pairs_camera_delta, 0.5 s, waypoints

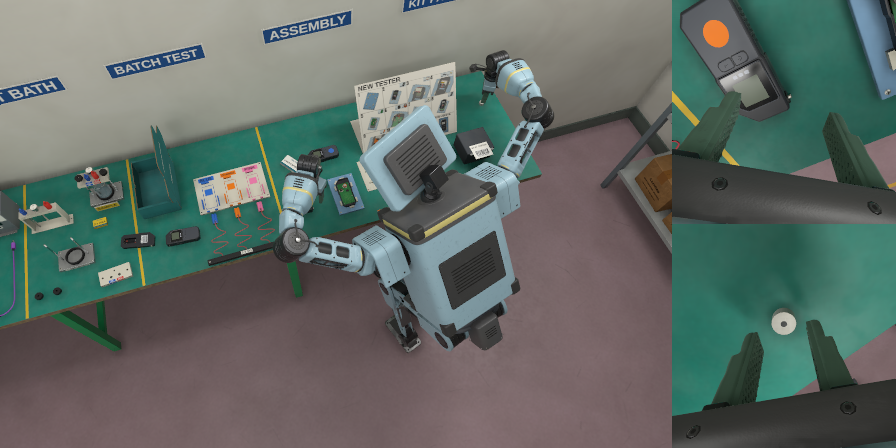R 647 -557 2170, 1 45 89, 25 -87 44, 38. L -94 -107 1909, 0 46 89, 91 37 -20, 70. Base. Camera 1733, -1 -46 -89

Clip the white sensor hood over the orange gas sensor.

R: position x=+0 y=+14 z=+27 rotation rx=+0.0 ry=+0.0 rz=+0.1 | L: position x=+0 y=-1 z=+1 | base forward=+0 left=+0 turn_left=+0.0
